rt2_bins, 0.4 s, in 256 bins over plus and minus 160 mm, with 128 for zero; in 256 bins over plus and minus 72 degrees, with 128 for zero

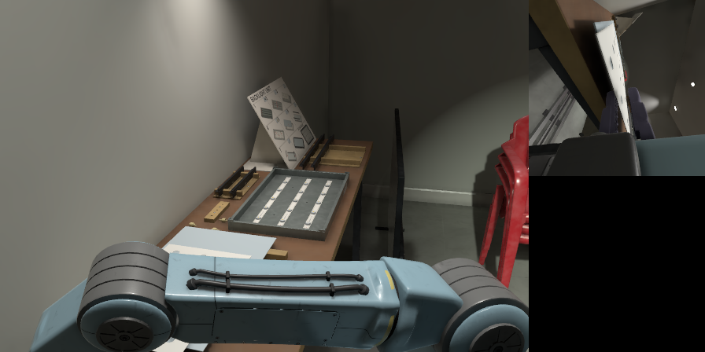R 627 -17 24, -2 -100 -1, 0 -1 100, 16. Base. Camera 138 548 583, 30 -89 -35, -95 -30 -3

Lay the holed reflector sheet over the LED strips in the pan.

0 128 128 128 128 128 128 255 128 128 128
